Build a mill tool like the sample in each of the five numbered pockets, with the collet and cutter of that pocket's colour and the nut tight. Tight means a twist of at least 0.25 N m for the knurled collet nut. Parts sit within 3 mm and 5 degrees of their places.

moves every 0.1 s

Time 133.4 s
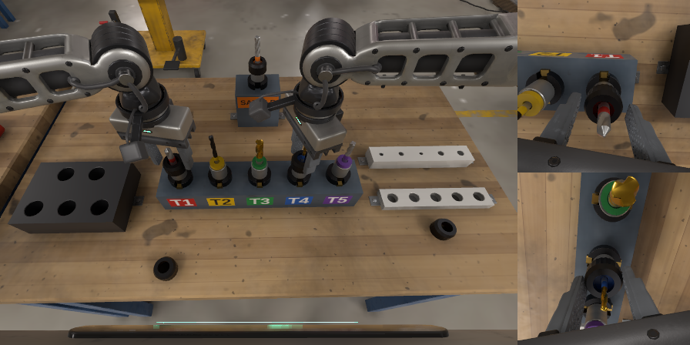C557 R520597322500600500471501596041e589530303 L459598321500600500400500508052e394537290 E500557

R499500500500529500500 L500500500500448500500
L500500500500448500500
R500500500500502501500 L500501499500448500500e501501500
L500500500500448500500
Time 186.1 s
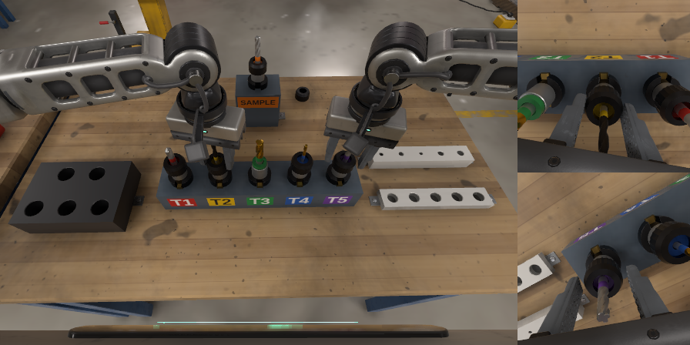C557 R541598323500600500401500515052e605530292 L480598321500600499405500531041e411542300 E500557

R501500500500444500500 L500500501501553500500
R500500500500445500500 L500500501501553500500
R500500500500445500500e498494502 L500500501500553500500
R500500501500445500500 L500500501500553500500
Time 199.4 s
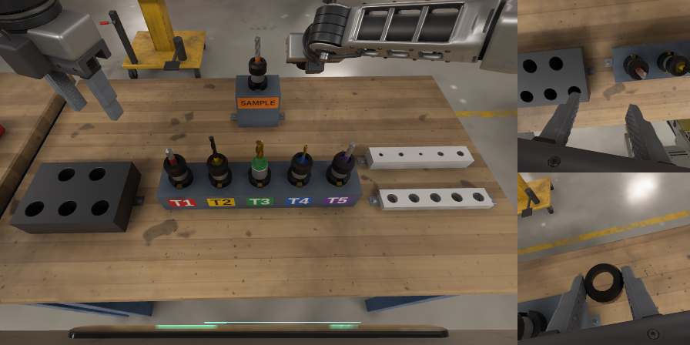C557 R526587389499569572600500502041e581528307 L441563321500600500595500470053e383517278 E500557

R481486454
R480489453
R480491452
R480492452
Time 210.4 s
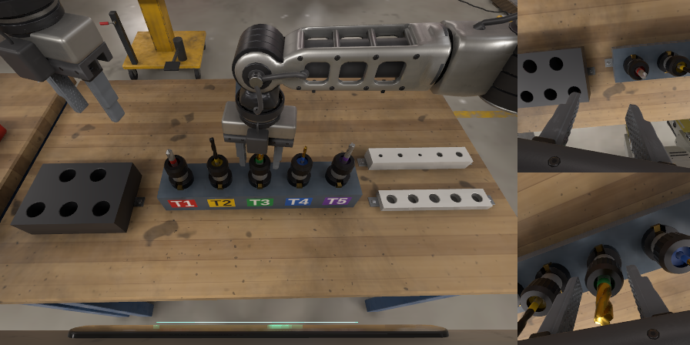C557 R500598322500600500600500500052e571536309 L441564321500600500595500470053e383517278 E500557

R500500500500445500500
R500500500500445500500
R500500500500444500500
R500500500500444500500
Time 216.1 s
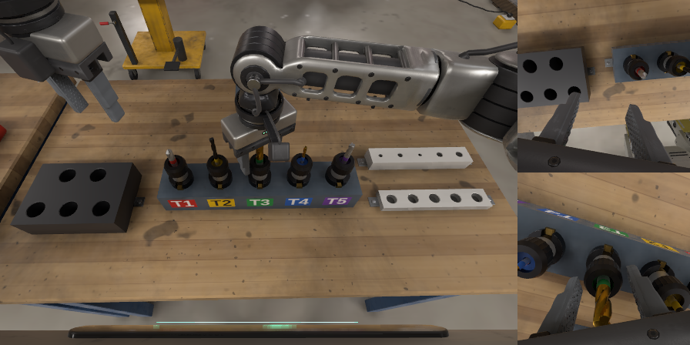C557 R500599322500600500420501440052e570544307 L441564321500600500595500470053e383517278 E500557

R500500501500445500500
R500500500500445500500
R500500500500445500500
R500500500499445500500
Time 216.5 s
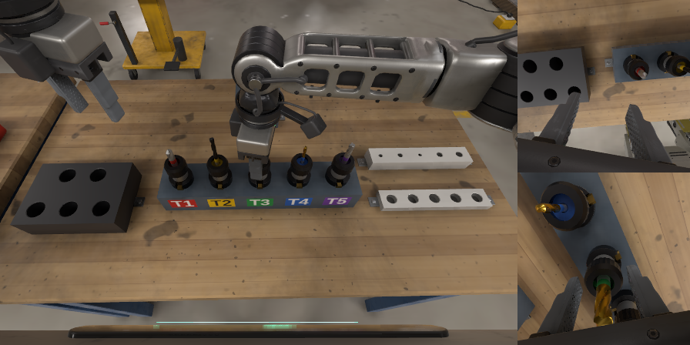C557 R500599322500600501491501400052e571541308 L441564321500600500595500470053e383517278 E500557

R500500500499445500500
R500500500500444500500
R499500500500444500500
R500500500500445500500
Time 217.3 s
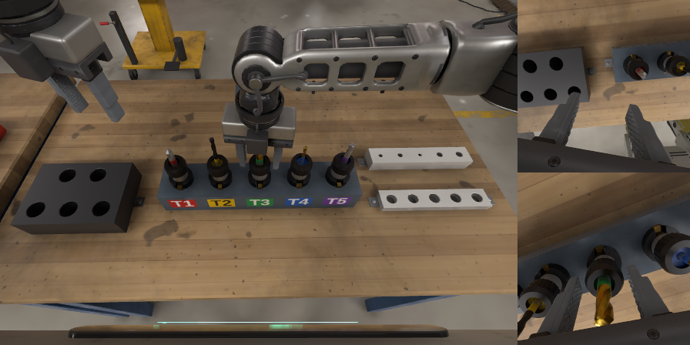C557 R500599322500600500600500500052e570535309 L441564321500600500595500470053e383517278 E500557

R500500500500445500500
R500500500500444500500
R500499500500444500500
R500499500500445500500
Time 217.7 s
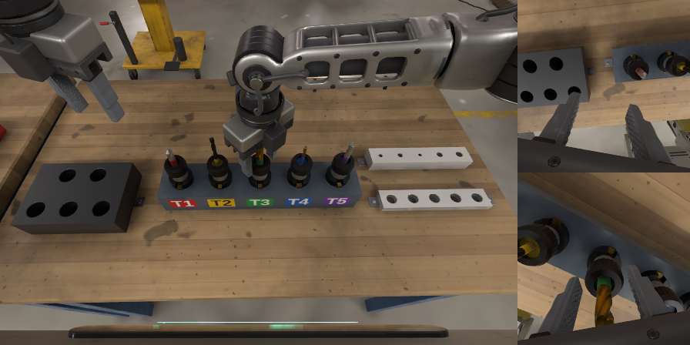C557 R500599322500600500567500575052e570533309 L441564321500600500595500470053e383517278 E500557

R500500500500458500500
R500501500500479500500
R500500500
hold
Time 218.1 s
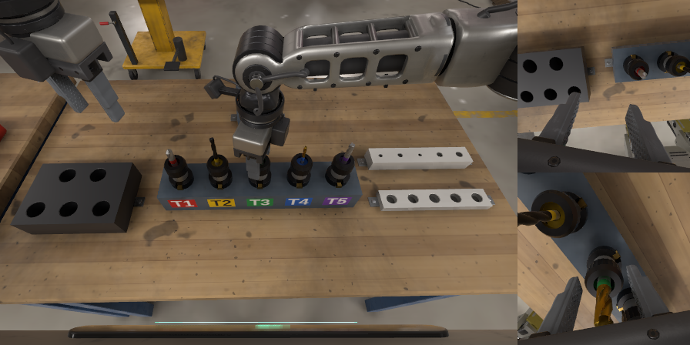C557 R500599322500600500533500594052e570532309 L441564321500600500595500470053e383517278 E500557

hold
R500500500500500499460
R500500500500500500460
R500500500500501500460
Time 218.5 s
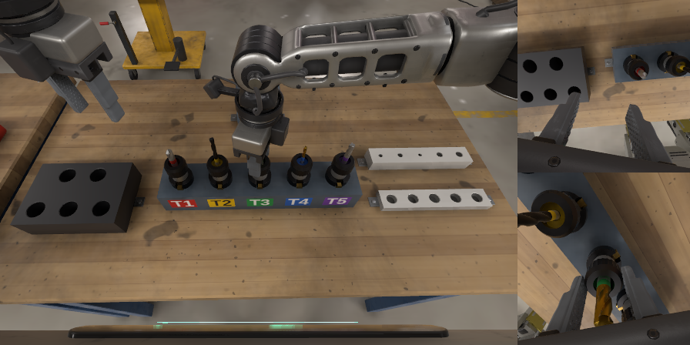C557 R500599322500600500533500594041e570532309 L441564321500600500595500470053e383517278 E500557

R500500500500501500490
R500500500500512500490
R500500500500534500490
R500500500500550500500
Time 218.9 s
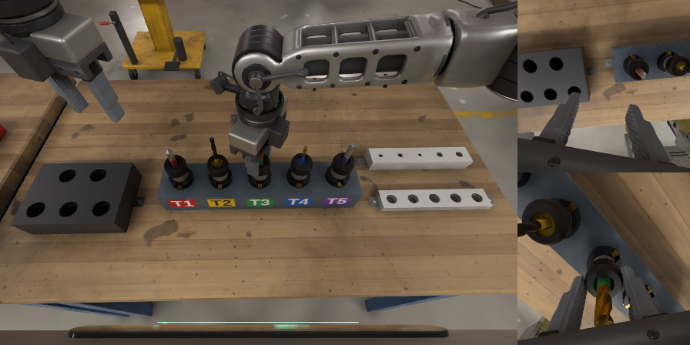C557 R500599322500600500555500584041e570533309 L441564321500600500595500470053e383517278 E500557

R500500500500555500500
R500500500500555500500
R500500500500555500500
R500500500500556500500
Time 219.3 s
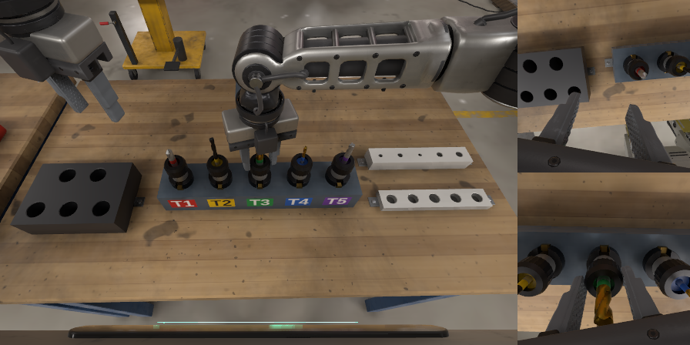C557 R500599322500600500599500517041e570535309 L441564321500600500595500470053e383517278 E500557

R499500500500556500500
R499500500500555500500
R499500500500555500500
R499500500500555500500
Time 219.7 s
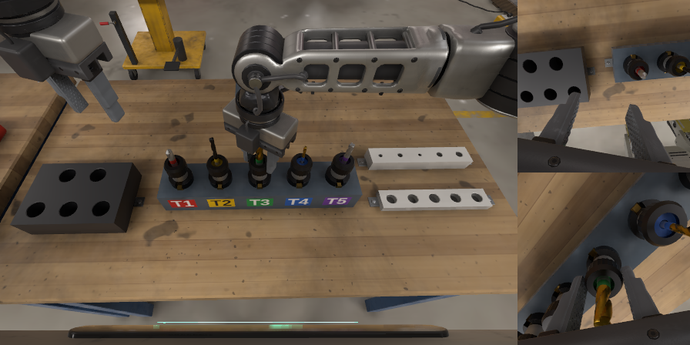C557 R500599322500600500578500438041e570537309 L441564321500600500595500470053e383517278 E500557

R499500500500556501500
R499500500500556501500
R499500500500555500500
R499500500500555500500
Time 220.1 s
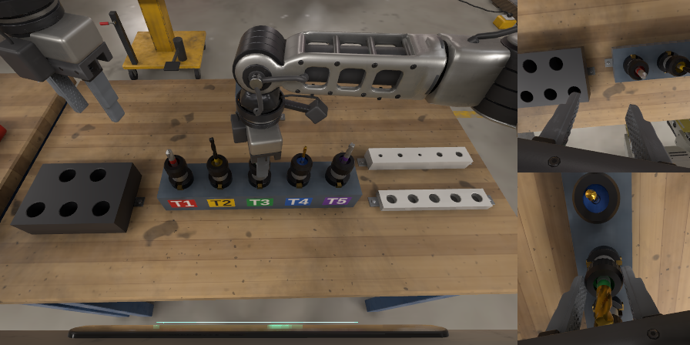C557 R500599322500600500507500400041e571540308 L441564321500600500595500470053e383517278 E500557

R499500500500555500500
R499500500500555500500
R499500500500556500500
R499500500500556500500
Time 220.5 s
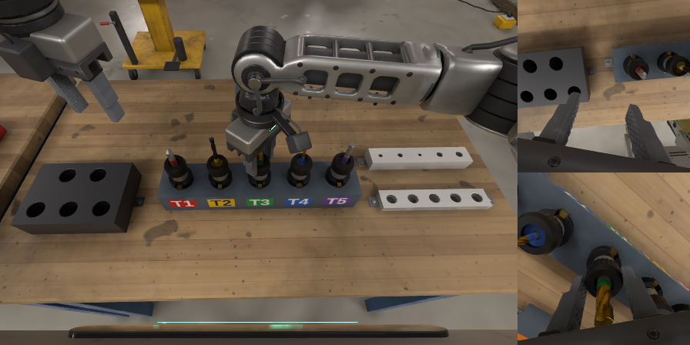C557 R500599322500600500430500428041e570543307 L441564321500600500595500470053e383517278 E500557

R499500501500555500500
R499500501500555500500
R499500501501556500500
R499500500501556500500
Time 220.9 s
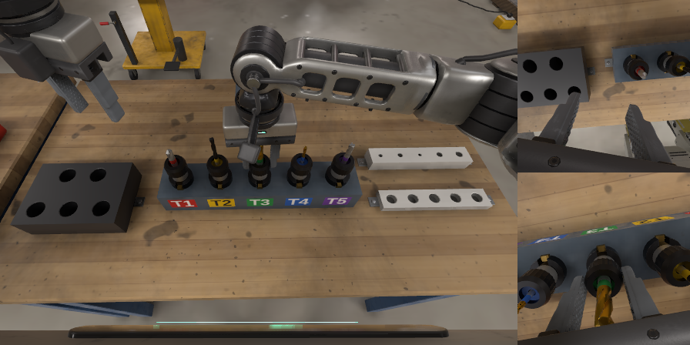C557 R500599322501600500400501503041e570547306 L441564321500600500595500470053e383517278 E500557

R500500500500555500500
R500500501500555501500
R500500501500555500500
R500500500500555500500
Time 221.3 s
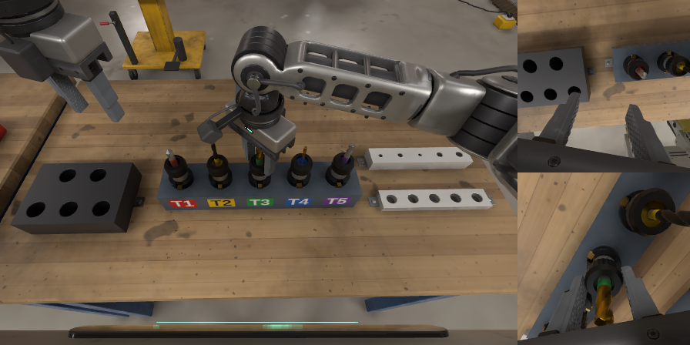C557 R500599322500600500435500576041e569551305 L441564321500600500595500470053e383517278 E500557

R500500500500556500500
R500500500500543500511
R500500500500521500500
hold
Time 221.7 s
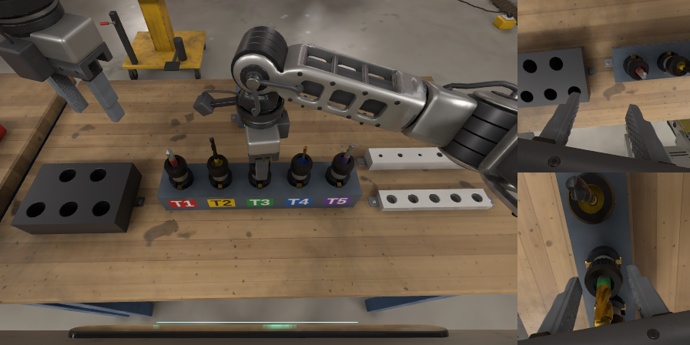C557 R500599322500600500490500599052e569555303 L441564321500600500595500470053e383517278 E500557

hold
R500500500500488500500
R500500500500468500500
R500500500500454500500
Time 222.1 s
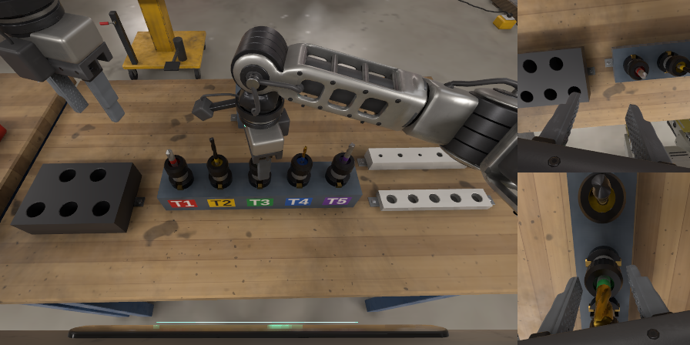C557 R500599322500600500468500595052e569554304 L441564321500600500595500470053e383517278 E500557

R500500500500449500500
R500500500500449500500
R500500500500449500500
R500500500500449500500
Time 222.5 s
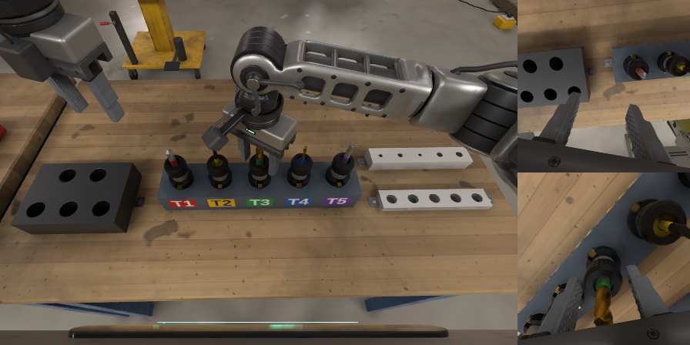C557 R500599322500600500411500546052e570549305 L441564321500600500595500470053e383517278 E500557

R500500500500449500500
R500500501500449500500
R500500500500449500500
R500500500500449500500
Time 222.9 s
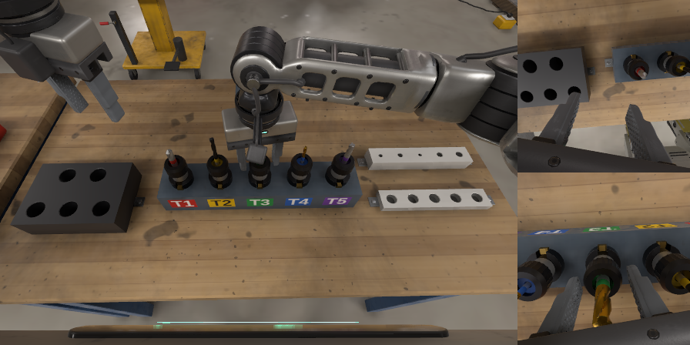C557 R500599322500600500404500471052e570545307 L441564321500600500595500470053e383517278 E500557

R500500500500449500500
R500500500500449500500
R500500500500449500500
R500500500500449500500
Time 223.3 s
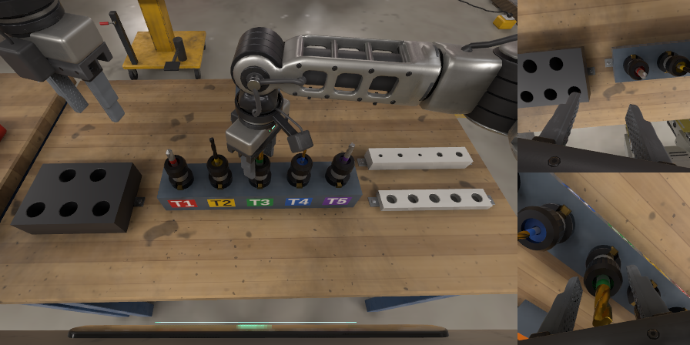C557 R500599322500600500451500413052e570542308 L441564321500600500595500470053e383517278 E500557

R500500500500449500500
R500500500500449501500
R500500500500449500500
R500500500500450500500
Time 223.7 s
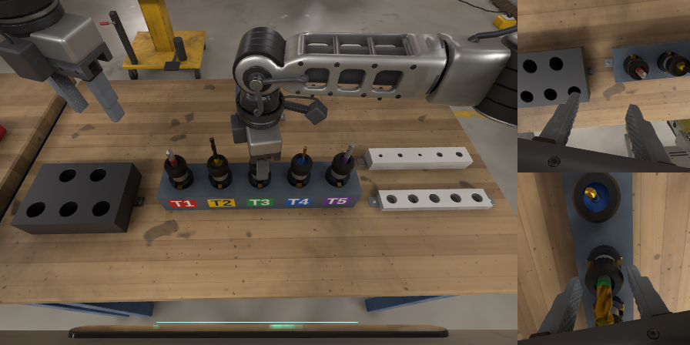C557 R500599322500600501526501403052e571539308 L441564321500600500595500470053e383517278 E500557

R500500500499450500500
R501500500500449500500
R500499500500449500500
R500500499500460500500
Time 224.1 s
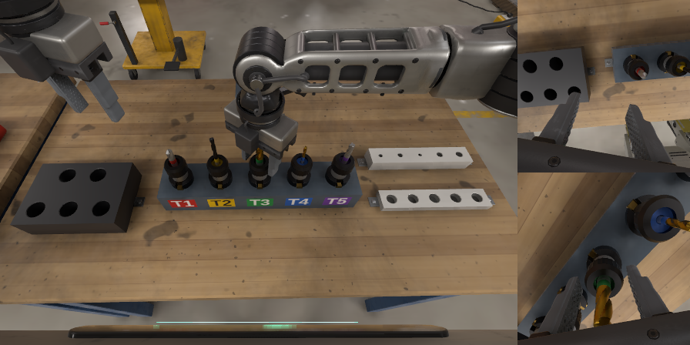C557 R500599322500600500580500440052e571537309 L441564321500600500595500470053e383517278 E500557

R500500500500481500500
hold
R500500500500500500500
R500500500
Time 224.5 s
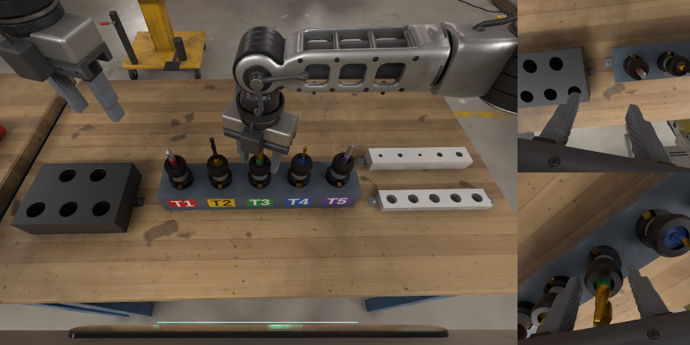C557 R500599322500600500593500463052e571536309 L441564321500600500595500470053e383517278 E500557

R500500500500500500460
R500500500500500500460
R499500500500500500460
hold
R500500500500512500500
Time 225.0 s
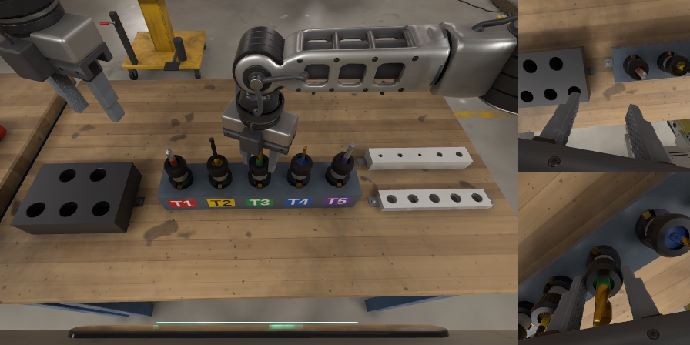C557 R500599322500600500593500463041e570536309 L441564321500600500595500470053e383517278 E500557

R500500500500533500500
R500500500500548500500
R500500500500552500500
R499500500500553500500
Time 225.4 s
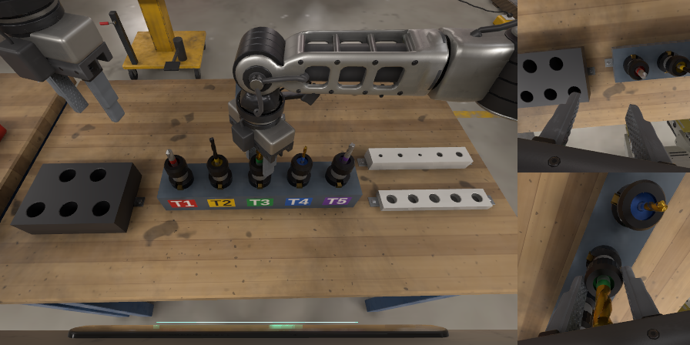C557 R500599322500600500554500416041e571538308 L441564321500600500595500470053e383517278 E500557

R499500500500553500500
R500500500500553500500
R500500500500553500500
R500500500500553500500
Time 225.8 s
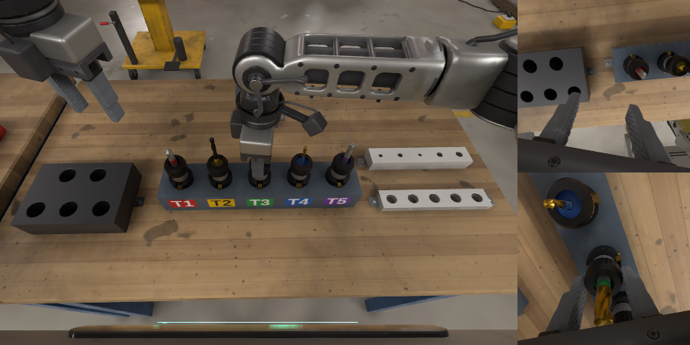C557 R500599322500600500478500402041e571541308 L441564321500600500595500470053e383517278 E500557

R500500500500553500500
R500500500500553500500
R500500500500552500500
R500500500500552500500
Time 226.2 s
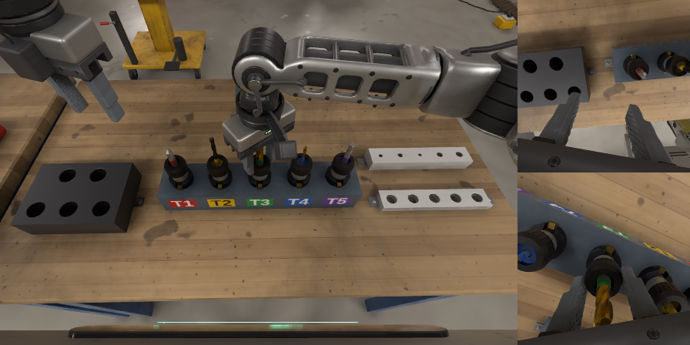C557 R500599322500600500415500447041e571544307 L441564321500600500595500470053e383517278 E500557

R499500500500553500500
R499500500500553500500
R499500500500553500500
R500500500500553500500
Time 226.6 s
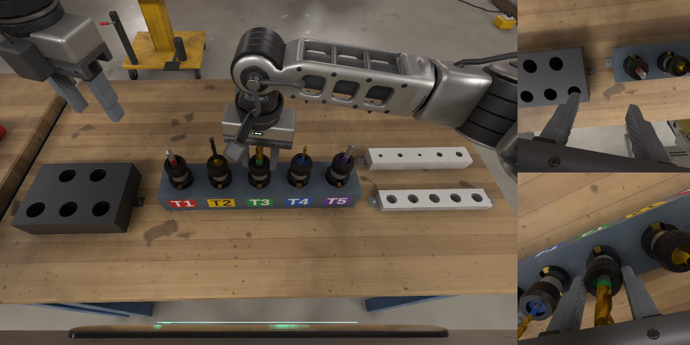C557 R500599322501600500403501524041e570548306 L441564321500600500595500470053e383517278 E500557

R500500500500553500500
R499500500500541500500
R499500500500520500500
hold
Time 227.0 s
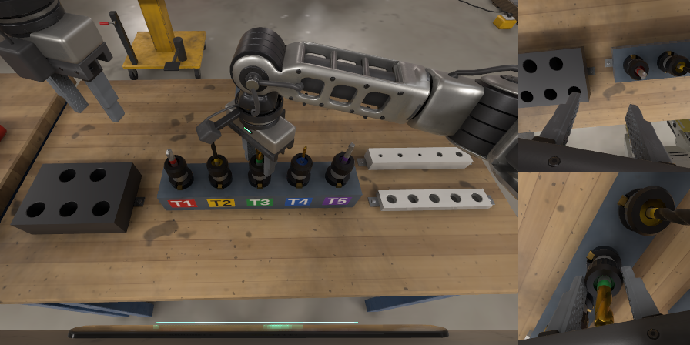C557 R500599322501600500430501571041e569551305 L441564321500600500595500470053e383517278 E500557

hold
R500500500500502501512
hold
R500500500500501500500
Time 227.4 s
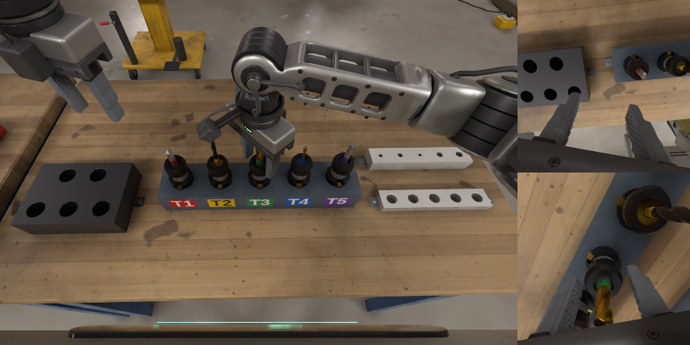C557 R500599322500600500431500573053e570551305 L441564321500600500595500470053e383517278 E500557

hold
hold
R500495500
R501487500
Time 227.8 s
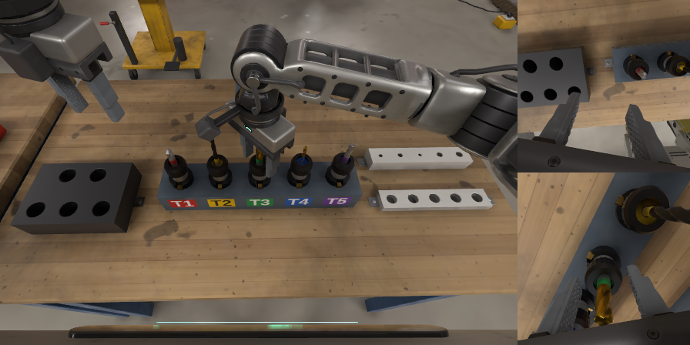C557 R500598322500600500432500573053e570551305 L441564321500600500595500470053e383517278 E500557

R502476500500499500500
R504466500500498500500e504476507
R512459501500494500500e511463508
R521458501500490500500e520462504
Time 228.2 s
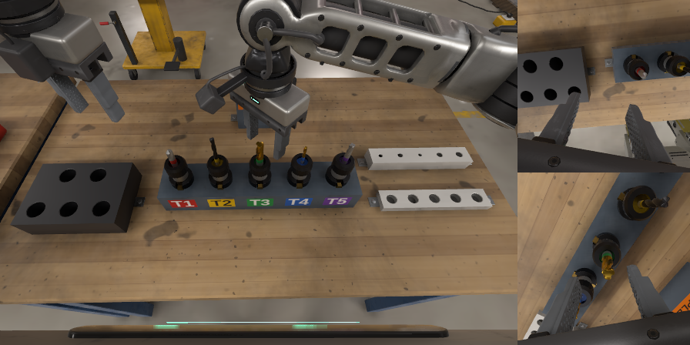C557 R504582322500600500427500568053e572541307 L441564321501600500595500470053e383517278 E500557

R529464500500486500500e528466498
R534470500500484500500e532469493
R536476501499483500500
R535480501499483499500
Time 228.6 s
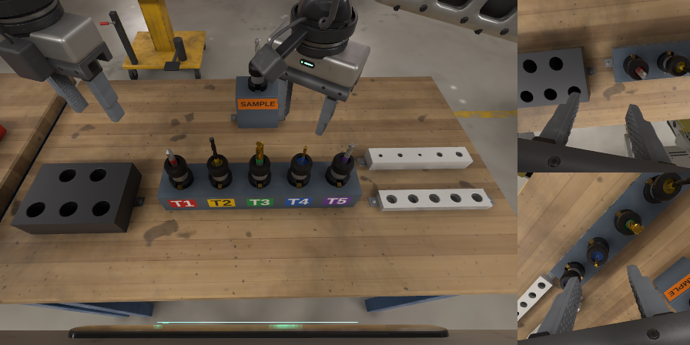C557 R518570322500600500413500549053e586528305 L441564321501600500595500470053e383517278 E500557

R532484501500484499500
R528486500500486500500e525484487
R520490500500491500500e518484489
R513494500500495500500
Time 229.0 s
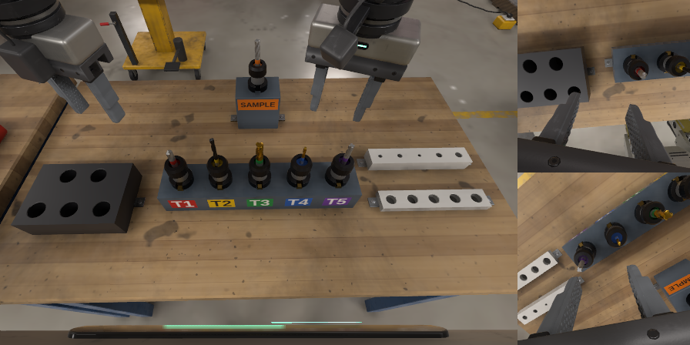C557 R529565323500600501405500533053e596523300 L441564321500600500595500470053e383517278 E500557

R505498500
R501499501500499500500
hold
R500500500
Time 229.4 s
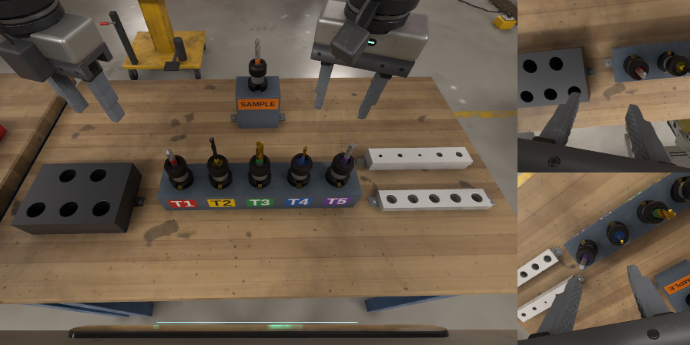C557 R530564323500600500405500531053e597522299 L441564321500600500595500470053e383517278 E500557

hold
hold
hold
hold
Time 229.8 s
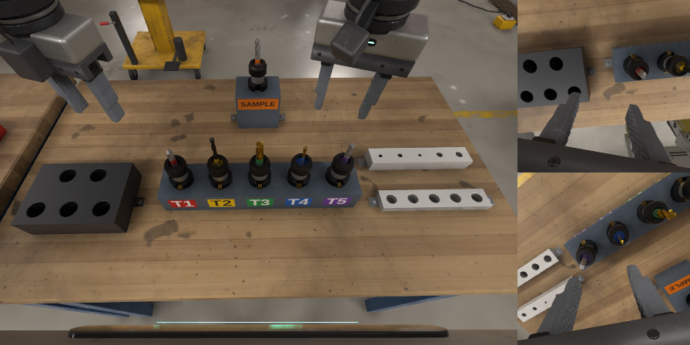C557 R530564323500600500405500531053e597522299 L441564321500600500595500470053e383517278 E500557

done
